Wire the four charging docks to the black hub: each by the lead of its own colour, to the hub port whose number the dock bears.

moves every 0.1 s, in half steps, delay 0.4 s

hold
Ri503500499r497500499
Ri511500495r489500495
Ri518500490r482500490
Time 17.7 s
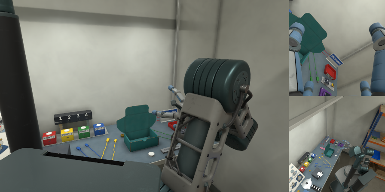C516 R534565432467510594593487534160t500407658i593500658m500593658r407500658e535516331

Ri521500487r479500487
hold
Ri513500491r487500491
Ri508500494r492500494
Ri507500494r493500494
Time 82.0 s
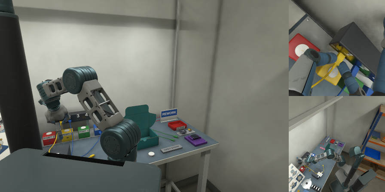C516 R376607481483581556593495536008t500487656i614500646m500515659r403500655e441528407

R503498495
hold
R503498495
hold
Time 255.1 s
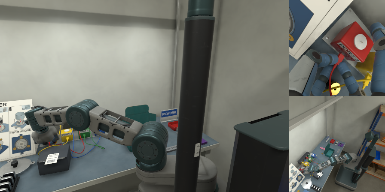C516 R368627457478581554592499540005t500490656i593500657m500515659r476500657e445559395

R495496509
R493498512
R492498516
R492496521
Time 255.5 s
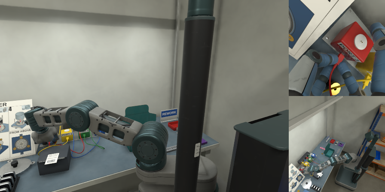C516 R368627457478581554592498540005t500490656i593500657m500515659r476500657e445560395

hold
hold
hold
R498500506
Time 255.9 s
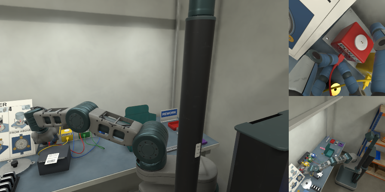C516 R367626459478581554592499540005t500491656i593500657m500515659r476500657e444562397

hold
hold
hold
hold
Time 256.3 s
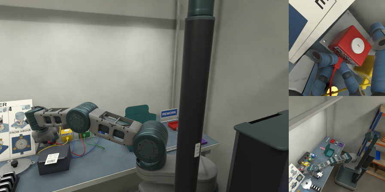C516 R367626460478581554592499540005t500491656i593500657m500515659r476500657e444562397

hold
R499500504
hold
hold
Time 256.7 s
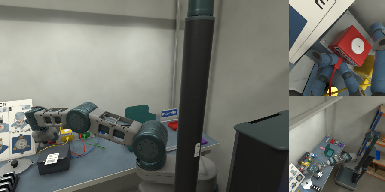C516 R367626460477581554592499540005t500491656i593500657m500515659r476500657e444562397

hold
hold
hold
hold
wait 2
